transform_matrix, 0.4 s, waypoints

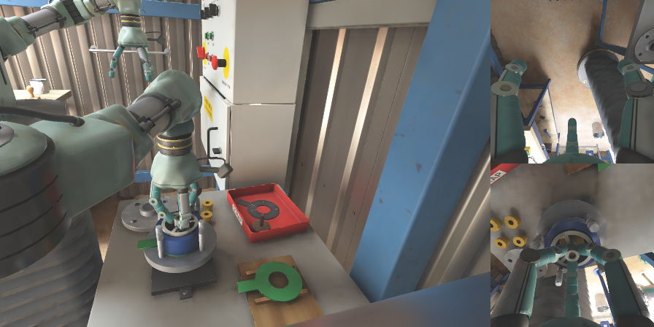R 367 -364 130, -1 0 -100, -91 -41 0, 16, tips 0 -16 145, 14 8 146, -14 8 146. L 438 221 329, 0 0 -100, 21 -98 0, 142, tips 0 82 147, 71 -41 147, -71 -41 147. Base. Camera 235 -782 462, 51 74 -43, 84 -54 5
right matrix: 0.411 -0.912 -0.007 0.367 -0.912 -0.411 0.004 -0.364 -0.006 0.005 -1.000 0.130; gripper: 0.016; thumb: 0.000 -0.016 0.145; index: 0.014 0.008 0.146; middle: -0.014 0.008 0.146
left matrix: 0.978 0.210 -0.001 0.438 0.210 -0.978 0.000 0.221 -0.001 0.000 -1.000 0.329; gripper: 0.142; thumb: 0.000 0.082 0.147; index: 0.071 -0.041 0.147; middle: -0.071 -0.041 0.147
base: 0.000 0.000 0.000

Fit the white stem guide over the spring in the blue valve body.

right matrix: 0.410 -0.912 -0.005 0.367 -0.912 -0.411 0.004 -0.364 -0.005 0.003 -1.000 0.124; gripper: 0.019; thumb: 0.000 -0.018 0.146; index: 0.016 0.009 0.146; middle: -0.016 0.009 0.146
left matrix: 0.978 0.210 -0.001 0.438 0.210 -0.978 -0.001 0.221 -0.002 0.001 -1.000 0.329
